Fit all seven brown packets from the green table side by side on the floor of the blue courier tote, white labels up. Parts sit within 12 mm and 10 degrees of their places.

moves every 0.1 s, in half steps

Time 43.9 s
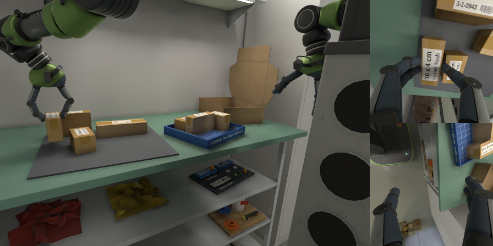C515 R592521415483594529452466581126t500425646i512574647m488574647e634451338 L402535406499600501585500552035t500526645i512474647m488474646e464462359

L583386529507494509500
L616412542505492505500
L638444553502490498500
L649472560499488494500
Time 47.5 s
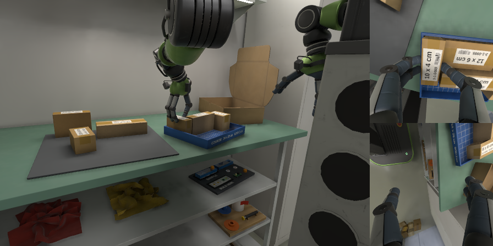C515 R592521415482594529452466581126t500425646i512574647m488574647e634451338 L498545444499600500568501573035t500526645i512474647m488474646e506476348

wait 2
L498502498t500497499i500503499m500503499
Lt500501500i500501500m500501500
Lt500502500i500498500m500498500
L500496498t500502500i500497500m500497500
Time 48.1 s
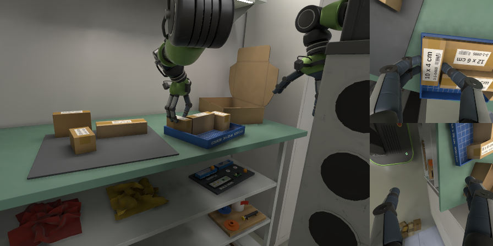C515 R592521415482594529452466581126t500425646i512574647m488574647e634451338 L498546444499600500568500573038t500528646i512473647m488473646e506476348

L500482498t500503500i500495500m500495500
L496464497t500508500i500492500m500492500
L483440492t500516500i500485500m500485500
L462426479498504500500t500520500i500481500m500481500
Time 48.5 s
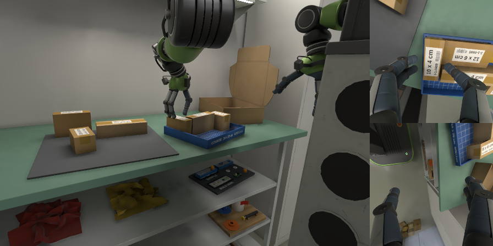C515 R592521415482594529452466581126t500425646i512574647m488574647e634451338 L497539444499600500568500573059t500539646i512462647m488462647e506476347

L427432460498506500500
L393452443498510500500
L368474430500510500500m500497500
L359488425500512500500
